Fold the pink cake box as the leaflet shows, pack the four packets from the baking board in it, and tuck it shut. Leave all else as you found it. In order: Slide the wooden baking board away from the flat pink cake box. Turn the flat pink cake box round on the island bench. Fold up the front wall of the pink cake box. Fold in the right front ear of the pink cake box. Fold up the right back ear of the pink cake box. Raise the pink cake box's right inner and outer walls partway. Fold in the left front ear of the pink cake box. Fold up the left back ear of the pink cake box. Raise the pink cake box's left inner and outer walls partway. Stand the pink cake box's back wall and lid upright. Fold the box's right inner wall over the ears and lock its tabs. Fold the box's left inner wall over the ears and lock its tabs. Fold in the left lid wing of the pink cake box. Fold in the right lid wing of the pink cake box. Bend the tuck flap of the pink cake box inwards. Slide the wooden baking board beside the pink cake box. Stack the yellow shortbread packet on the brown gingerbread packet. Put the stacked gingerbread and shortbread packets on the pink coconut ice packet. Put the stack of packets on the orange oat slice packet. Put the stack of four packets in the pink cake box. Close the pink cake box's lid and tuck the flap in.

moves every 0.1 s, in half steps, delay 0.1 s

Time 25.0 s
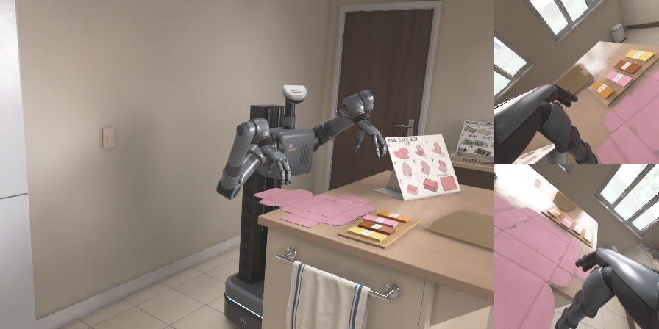C513 R536610688500600500570500428096t517487622i529606624m506607625r482607621e486636736 L632583714500600499430500571096t517513622i529394623m506393625r482393621e645551815

hold
R500498500 L500498500
R500490500e500490500 L500490500e500490500
R500480500e500480500 L500480500e500480500
R499472502e499472502 L499472502e502470501
R499464502e499464502 L499464502e502464501
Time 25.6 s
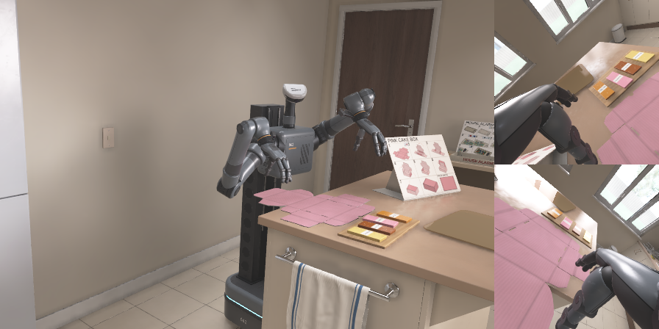C513 R536607688500600500570500428096t517487622i529606624m506607625r482607621e486632736 L632580714500600499430500571096t517513622i529394623m506393625r482393621e645547815

R500456500e501456498 L500456500e500458500
R500448500e502452494 L500450500e496456499
R500448500e500450494 L500448500e496456501
R500454500e499456498 L500454500e498458499
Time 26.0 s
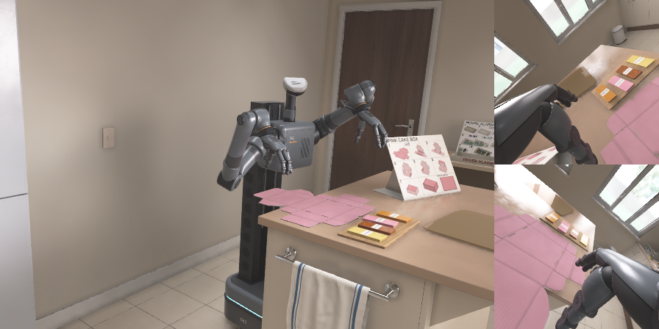C513 R536598688500600500570500428096t517487622i529606624m506607625r482607621e486624736 L632571714500600499430500571096t517513622i529394623m506393625r482393621e645540815

R501458502e500460500 L499458502e500460500
R501462502e501462502 L499462502e502460501
R500458500e500458500 L500458500e500458500
R500458500e500458500 L500458500e500458500
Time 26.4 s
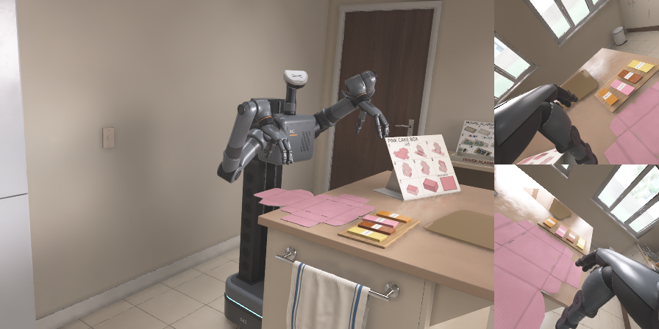C513 R536588688500600500570500428096t517487622i529606624m506607625r482607621e486613735 L632560714500600499430500571096t517513622i529394623m506393625r482393621e644528815

R500458500e500458500 L500458500e500458500
R500462500e499460502 L500460500e502458501
R500458500e499460502 L500458500e500458500
R500456500e501458498 L500458500e500458500
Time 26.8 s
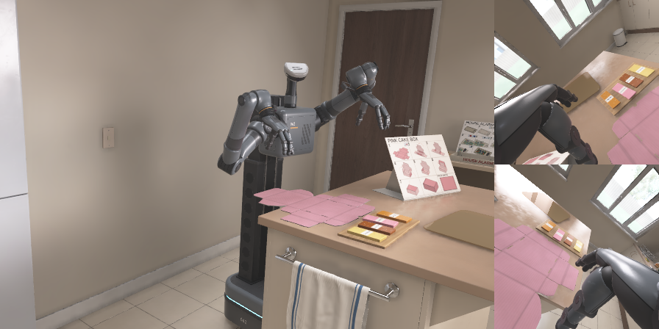C513 R536579688500600500570500428096t517487622i529606624m506607625r482607621e486603735 L632551714500600499430500571096t517513622i529394623m506393625r482393621e644519815

R500458500e500460500 L502458501e500458500
R500460500e500460500 L499458502e500458500
R499458502e500460500 L499458502e500458500
R499458502e500458500 L500458500e500460500
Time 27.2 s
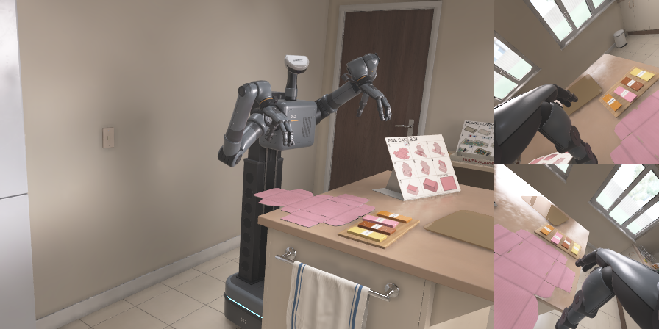C513 R536570688500600500570500428096t517487622i529606624m506607625r482607621e486597735 L632543714500600499430500571096t517513622i529394623m506393625r482393621e644512815

R500458500e500458500 L500460500e500460500
R502460501e499460502 L500462500e500460500
R502460501e499460502 L500460500e502458501
R500456500e500458500 L502456501e500456500
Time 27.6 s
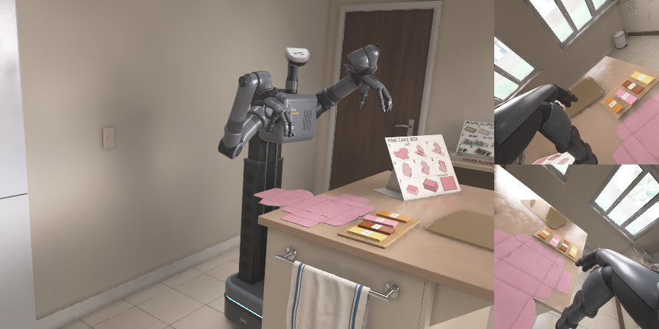C513 R536560688500600500570500428096t517487622i529606624m506607625r482607621e486585735 L632533714500600499430500571096t517513622i529394623m506393625r482393621e644501815

R500458500e500458500 L501456502e500458500
R499458502e500460500 L499458502e500460500
R499462502e499462502 L500462500e500460500
R500470500e500468506 L500470500e502462501
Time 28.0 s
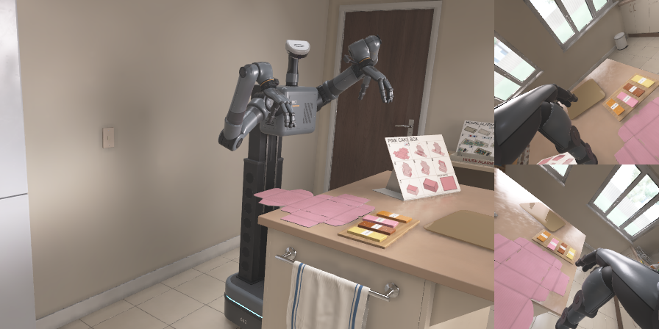C513 R536551688500600500570500428096t517487622i529606624m506607625r482607621e486576735 L632524714500600499430500571096t517513622i529394623m506393625r482393621e644492815

R500480500e500476508 L500480500e504470501
R500488500 L500490500
hold
hold
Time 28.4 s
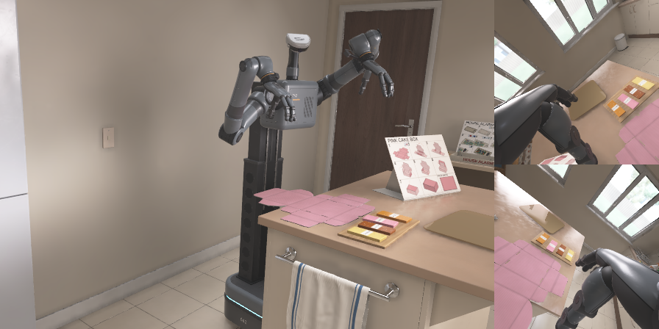C513 R536547688500600500570500428096t517487622i529606624m506607625r482607621e486573736 L632520714500600499430500571096t517513622i529394623m506393625r482393621e645488815

hold
hold
hold
hold
R506500502498496501500
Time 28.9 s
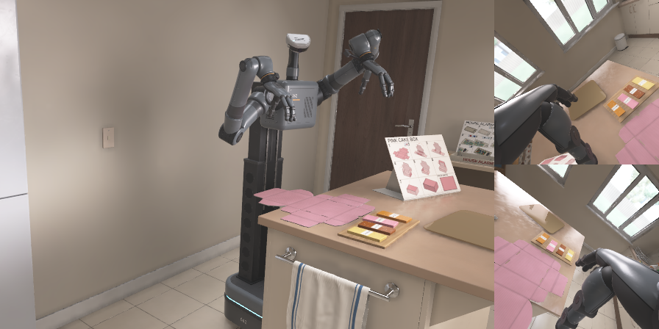C513 R536547688500600500570500428096t517487622i529606624m506607625r482607621e486573736 L632520714500600499430500571096t517513622i529394623m506393625r482393621e645488815

R514502504495488503500
R523504506493478504500e498498501
R533508507489470503500e495496503
R541510511486464505500e493498504
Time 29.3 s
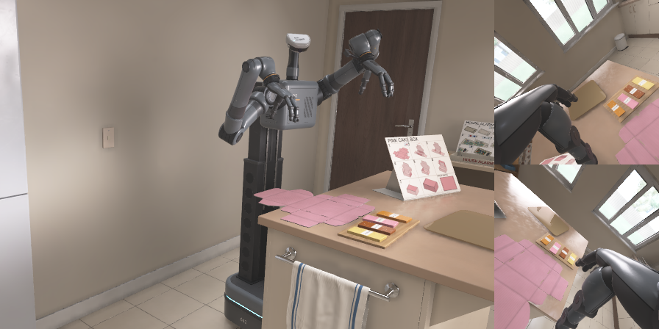C513 R540548688498600495578498437096t517487622i529606623m506607625r482607621e486573736 L632520714500600499430500571096t517513622i529394623m506393625r482393621e645488815

R550512516484456504500e493498502
R559516520482448503500e493496502
R565520526481442501500e493498504
R573524535480436499500e490498506
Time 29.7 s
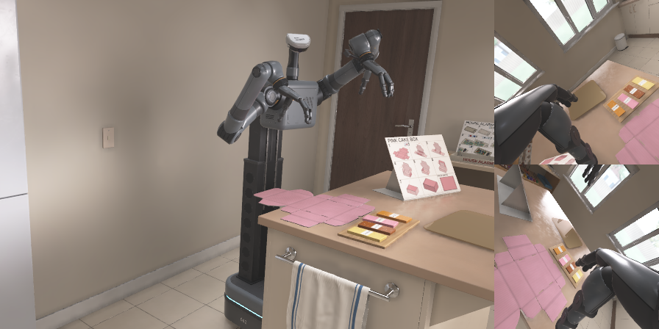C513 R554552692500598480596495474096t517487622i529606623m506607625r482607621e484572737 L632520714500600499430500571096t517513622i529394623m506393625r482393621e645488815

R579526544478430496500e490498506
R583528554478428490500e490498506
R584530563479428484500e487498509
R584530571481428478500e487498509
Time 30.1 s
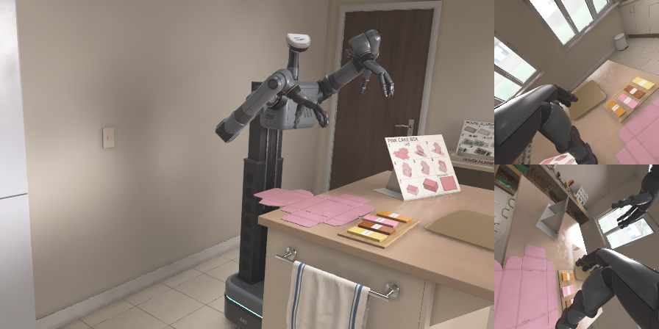C513 R572558703519593468595490528096t517487622i529606623m506607625r482607621e482570738 L632520714500600499430500571096t517513622i529394623m506393625r482393621e645488815

R583530577483430471500e487498509
R584522581488440459500e487500511
R583500575499460452500e489500509
R580474557510484449500e492500508
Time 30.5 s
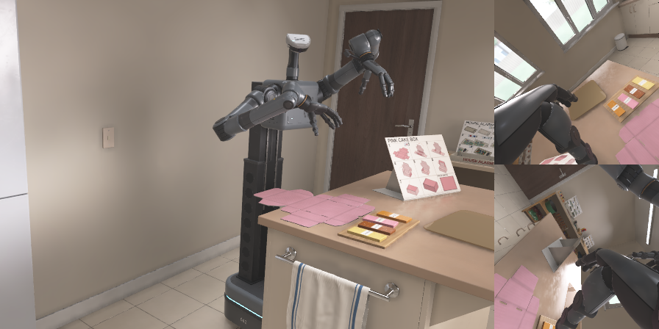C513 R592561720555580476570472565096t517487622i529606623m506607625r482607621e479569739 L632520714500600499430500571096t517513622i529394623m506393625r482393621e645488815

R570460538519502447500e493500509
R563458521524512451500e493502509
R552462506529520456500e494504507
R544470491531526461500e493504509
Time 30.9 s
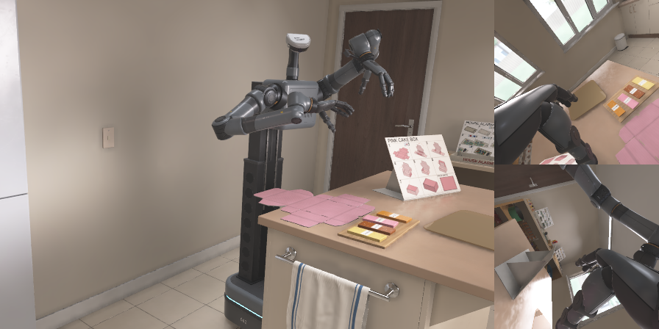C513 R607552725578559482559439553096t517487622i529606623m506607625r482607621e478569740 L632520714500600499430500571096t517513622i529394623m506393625r482393621e645488815

R533484478534534468500e493504511
R527498464534540474500e493502509
R520502451536542481500e499504502
R519496439542542484500e511504491
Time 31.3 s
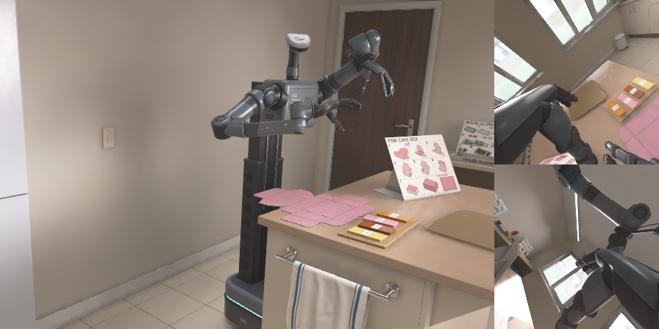C513 R613551718583550473555419519096t517487622i529606623m506607625r482607621e477568741 L632520714500600499430500571096t517513622i529394623m506393625r482393621e645488815

R520494429544542489500e522502481
R520512429546542500500e527500476
R517536438545540510500e530498475
R511558451542536520500e528496474
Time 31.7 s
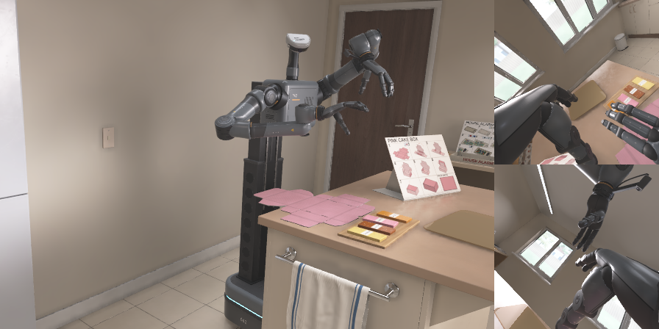C513 R616554703574559467553419474096t517487622i529606623m506607625r482607621e482568736 L632520714500600499430500571096t517513622i529394623m506393625r482393621e645488815

R505576468542530530500e525496476
R498586485540524536500e525494478
R491590502536520541500e524492480
R484590514532514544500e522490481
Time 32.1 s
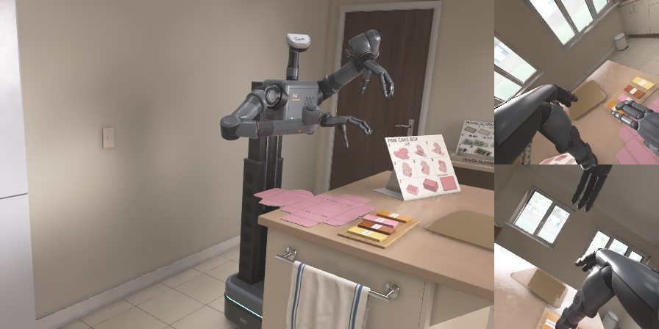C513 R615573699550583477562447443096t517487622i529606623m506607625r482607621e488567731 L632520714500600499430500571096t517513622i529394623m506393625r482393621e645488815

R479586525529508545500e520490481
R475578530525504544500e519490482
R472568534522502541500e517490484
R470558535520500539500e512492487
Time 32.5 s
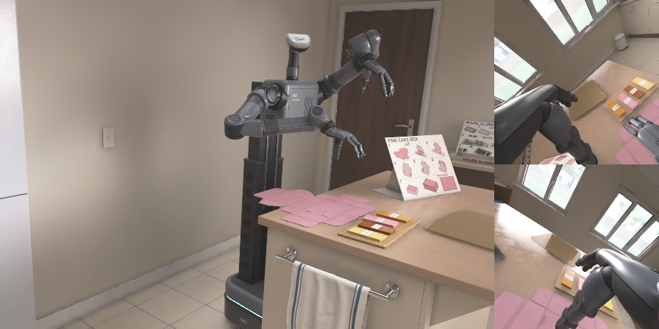C513 R609591706520598493571481433096t517487622i529606623m506607625r482607621e492565728 L632520714500600499430500571096t517513622i529394623m506393625r482393621e645488815

R468546533518498534500
R471536529513496528500
R477528525510496524500
R482518520507498519500
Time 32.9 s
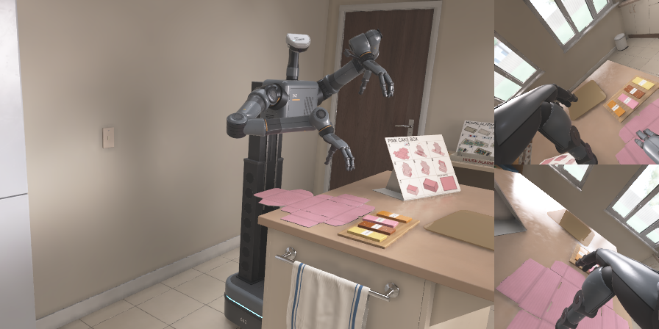C513 R602600713498600504574504433096t517487622i529606623m506607625r482607621e494563726 L632520714500600499430500571096t517513622i529394623m506393625r482393621e645488815

R488512513505498512500
R494506507503498505500
hold
hold
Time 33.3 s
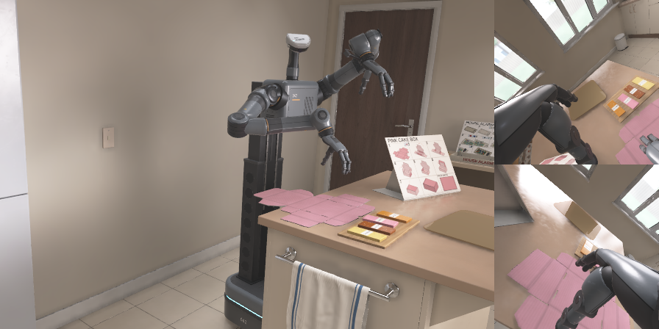C513 R600602715493599507575510434096t517487622i529606623m506607625r482607621e494563725 L632520714500600499430500571096t517513622i529394623m506393625r482393621e645488815

E499500
E484503
E455509
E421517
E393523
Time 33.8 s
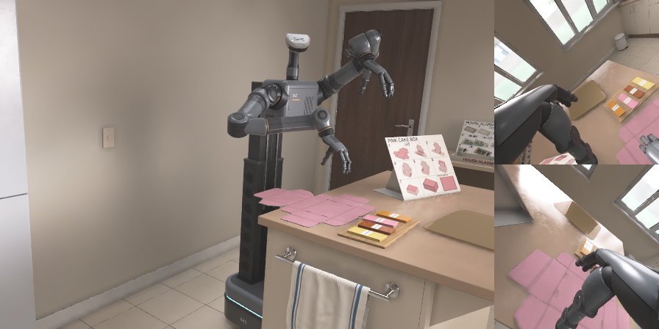C513 R600602715493599507575510434096t517487622i529606623m506607625r482607621e494563725 L632520714500600499430500571096t517513622i529394623m506393625r482393621e645488815

E380525
E385524
E408519
E443512
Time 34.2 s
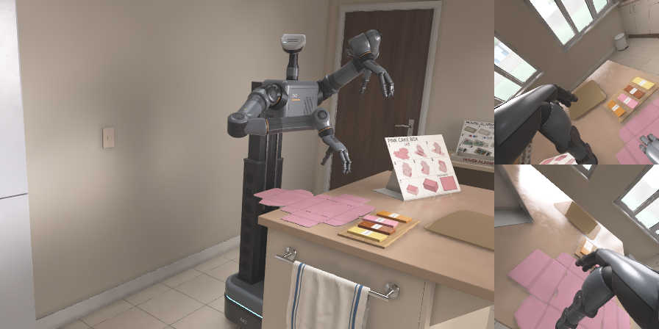C513 R600602715493600507575510434096t517487622i529606623m506607625r482607621e494563725 L632520714500600499430500571096t517513622i529394623m506393625r482393621e645488815

hold
hold
hold
hold
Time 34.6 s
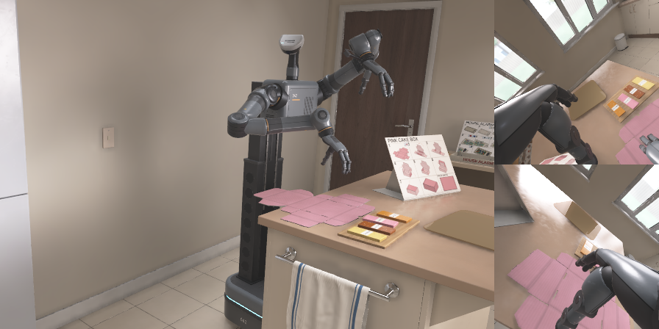C513 R600602715493600507575510434096t517487622i529606623m506607625r482607621e494563725 L632520714500600499430500571096t517513622i529394623m506393625r482393621e645488815

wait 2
E501500
E515500
E541500
E574500
E606500
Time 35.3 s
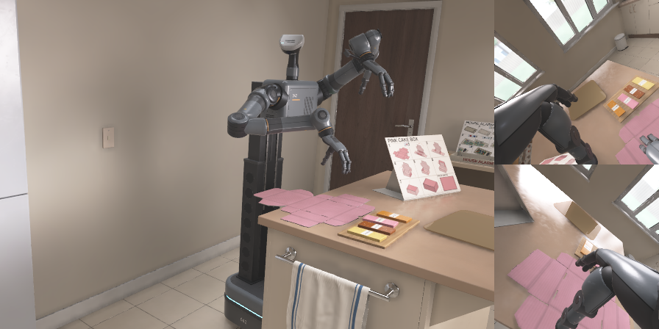C513 R600602715493600507575510434096t517487622i529606623m506607625r482607621e494563725 L632520714500600499430500571096t517513622i529394623m506393625r482393621e645488815

E630500
E645500
E650500
E643500
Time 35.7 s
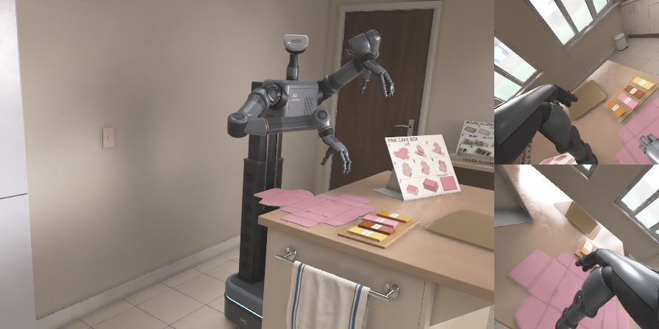C513 R600602715493600507575510434096t517487622i529606623m506607625r482607621e494563725 L632520714500600499430500571096t517513622i529394623m506393625r482393621e645488815

E624500
E596500
E561500
hold
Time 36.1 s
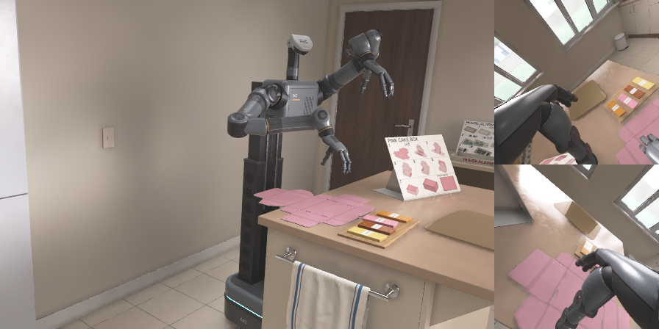C513 R600602715493600507575510434096t517487622i529606623m506607625r482607621e494563725 L632520714500600499430500571096t517513622i529394623m506393625r482393621e645488815

hold
hold
hold
hold
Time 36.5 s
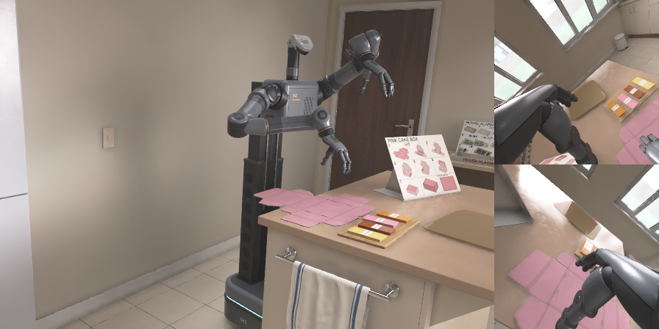C513 R600602715493600507575510434096t517487622i529606623m506607625r482607621e494563725 L632520714500600499430500571096t517513622i529394623m506393625r482393621e645488815

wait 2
B500500498
B500500493
B500500486
B500500479
B500500473
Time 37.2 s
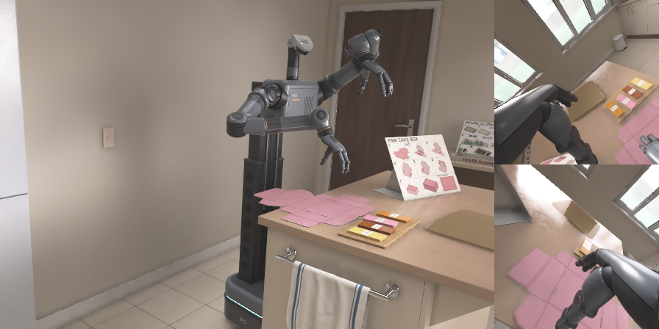C513 R597602713493599507573510432096t517487622i529606623m506607625r482607621e490563727 L629520712499600499432500573096t517513622i529394623m506393625r482393621e644488812

B500500467
R497500500 L497498500 B500500461
L497498500 B500500456
B500500451
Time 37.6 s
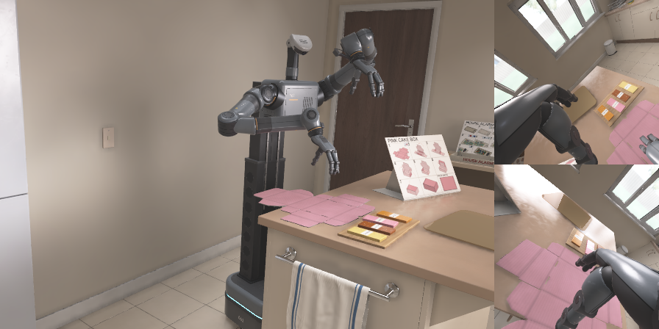C513 R583602709494599508565510425096t517487622i529606623m506607625r482607621e478563735 L615520704499600499440500580096t517513622i529394623m506393625r482393621e640488801

B500500446
R498500499 L498500499 B500500441
B500500437
B500500433
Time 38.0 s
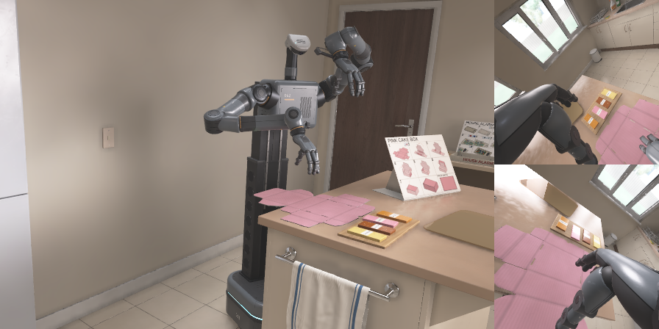C513 R564602706495600508554510416096t517487622i529606623m506607625r482607621e465563745 L595520696499600500452500588096t517513622i529394623m506393625r482393621e635488790

B500500429
B500500425
B500500422
R498498501 L498500501 B500500419
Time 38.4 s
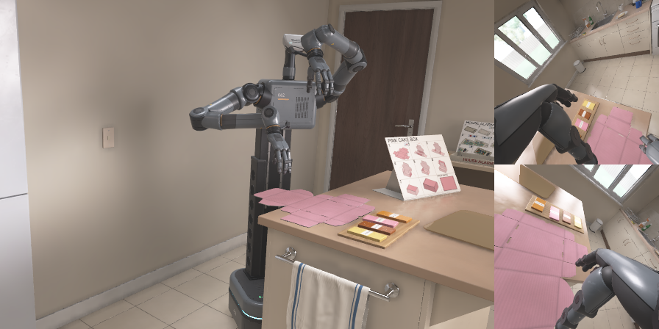C513 R536602706497599509535510407096t517487622i529606623m506607625r482607621e447563765 L564520690499600500472500596096t517513622i529394623m506393625r482393621e623488773

B500500417
R500500502 B500500416
L500498502 B500500415
B500500414
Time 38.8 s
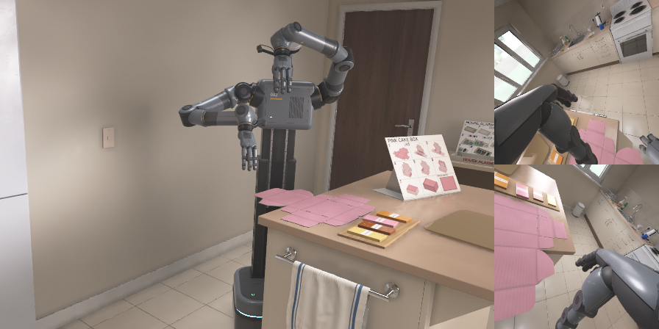C513 R499602715499599510508510401096t517487622i529606623m506607625r482607621e430563800 L522520692499600500499500600096t517513622i529394623m506393625r482393621e599488754

B500500414
B500500415
B500500416
B500500417
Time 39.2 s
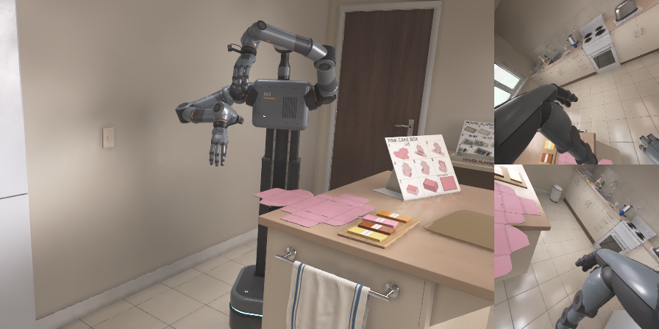C513 R473602729502599510485510402096t517487622i529606623m506607625r482607621e425563824 L490520702499600500522500598096t517513622i529394623m506393625r482393621e582488746

B500500419
B500500421
B500500424
B500500427
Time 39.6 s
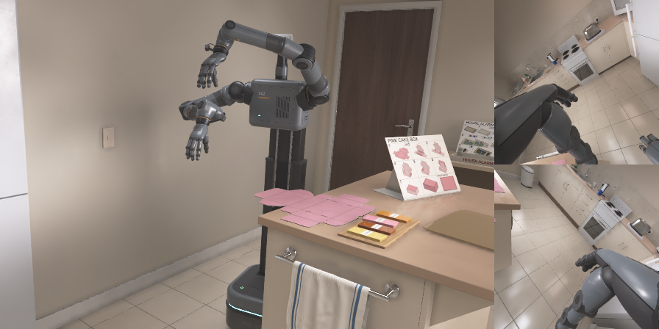C513 R449602752504599509462510408096t517487622i529606623m506607625r482607621e425563855 L458520721499600500545500589096t517513622i529394623m506393625r482393621e558488741

B500500431
B500500435
B500500440
L504500499 B500500445
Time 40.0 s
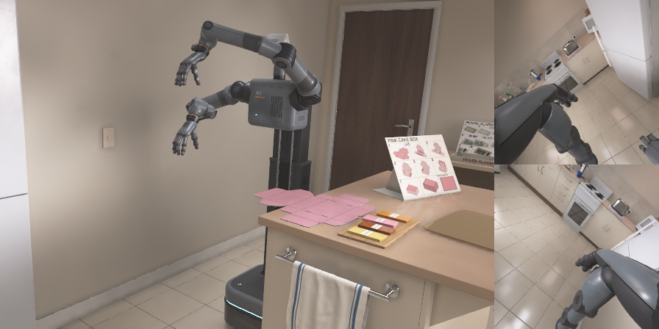C513 R433602775506600508443510418096t517487622i529606623m506607625r482607621e432563881 L436520743499600500563500578096t517513622i529394623m506393625r482393621e538488742

B500500450
B500500455
L501500499 B500500460
R501500499 B500500466
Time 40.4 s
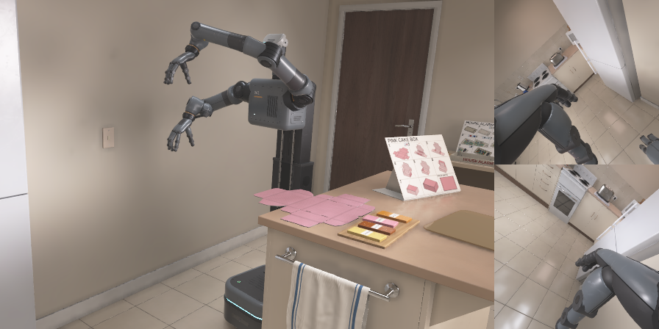C513 R424602796507600507430510429096t517487622i529606623m506607625r482607621e442563902 L421520763499600500575500566096t517513622i529394623m506393625r482393621e520488745

B500500473
B500500479
R502498497 L502498497 B500500485
B500500491
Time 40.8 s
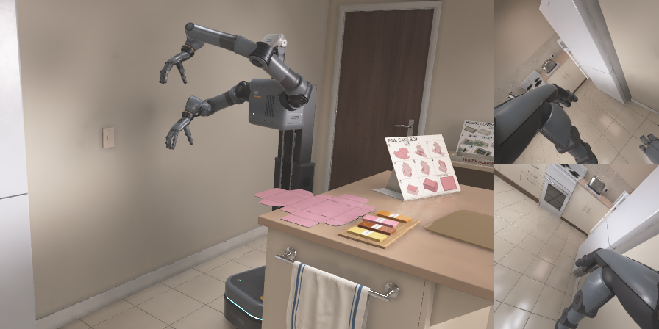C513 R421602805508600506425510434096t517487622i529606623m506607625r482607621e446563908 L416520773499600500580500560096t517513622i529394623m506393625r482393621e515488747

L502500497
R500500497 B503500501
B507500503
B511500504
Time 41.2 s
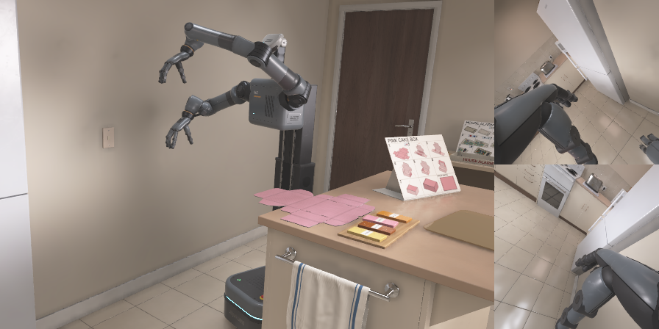C513 R421601807508600506424510436096t517487622i529606623m506607625r482607621e446563909 L415520775499600500581500559096t517513622i529394623m506393625r482393621e513488747

R497502498501500498500 L495502496 B516500505
B520500506
B524500507
B528500508
